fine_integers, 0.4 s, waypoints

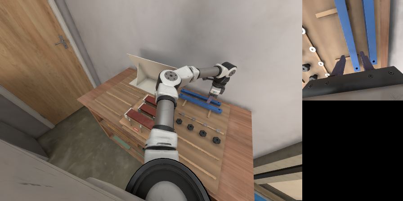R 836 -199 95, 0 0 -100, 97 -26 1, 44. Base. Camera 246 26 590, 66 22 -72, 32 -95 0
83577,-19866,9522,24863,19120,23,4447,0,0,0

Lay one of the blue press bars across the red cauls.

84850,-15283,5909,24866,19120,20,4447,5,14,-1
